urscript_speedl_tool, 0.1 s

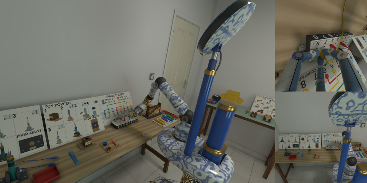R 52 647 1315, -56 78 -27, -72 -62 -30, 11, tips 0 -13 145, 13 5 145, -13 5 145. Base. Camera 711, 4 29 96, 99 -13 0

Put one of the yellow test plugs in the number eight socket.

speedl(in_tool([0.005, 0.018, -0.020, 0.83, -0.01, 0.01]), a=5)
rq_move(216)
set_thumb([0.000, 0.000, 0.000])
set_index([0.007, 0.011, 0.008])
set_middle([-0.006, 0.011, 0.007])
set_base([0.000, 0.000, 0.00])
